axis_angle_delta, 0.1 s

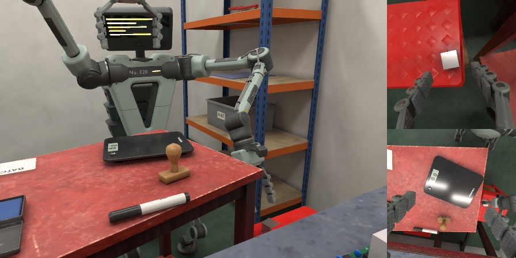R 533 -159 978, 0 0 -100, 0 100 0, 116. L 686 147 544, 44 7 -89, 16 -99 1, 72. Camera 1227 -346 978, -85 43 -28, 46 89 -2

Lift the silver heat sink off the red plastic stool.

right position: 0.0 0.0 0.0; rotation: 0.26 0.96 -0.07 0.1
left position: 0.2 0.1 -0.3; rotation: -0.05 -0.99 -0.09 0.3
